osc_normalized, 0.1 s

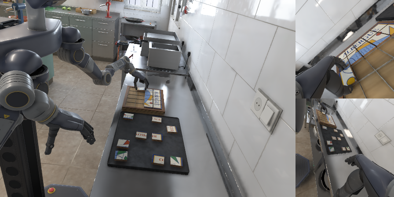R 243 -317 274, 0 0 -100, 74 67 0, 96, tips 15 -12 123, 21 106 124, 4 106 125, -13 107 122, -28 104 102. L 443 674 32, 16 1 -99, -99 2 -16, 52, tips 15 -12 124, 24 -79 125, 6 -79 126, -10 -42 56, -22 -42 51. Base. Camera 434 -831 715, 4 89 -45, 99 2 12

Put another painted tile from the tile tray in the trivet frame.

[0.000, 0.000, 0.000, 0.000, 0.000, 0.000, -1.00, 0.000, 0.000, 0.000, 0.000, 0.000, 0.000, 0.000, 0.000, 0.000, 0.000, 0.000, 0.000, 0.000, 0.000, 0.000, 0.001, -0.002, 0.005, 0.000, 0.000, 0.000, -0.14, 0.000, 0.009, 0.001, 0.001, -0.008, 0.001, -0.002, -0.007, 0.001, 0.000, 0.000, 0.000, 0.000, 0.000, 0.000, 0.000, 0.000, 0.000]
